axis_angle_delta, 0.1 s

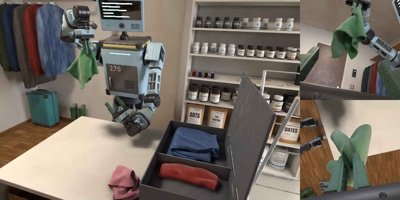R 468 -27 1323, 1 10 -99, 100 0 1, 11. L 490 138 1050, -5 -68 73, -100 9 1, 100. Base. Camera 1455 673 1467, -89 -28 -35, -31 95 4

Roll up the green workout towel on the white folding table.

right position: 0.0 0.0 0.0; rotation: -0.03 0.11 0.99 0.2; gripper: 0.6
left position: 1.0 -1.6 -0.5; rotation: -0.93 0.09 -0.37 5.4
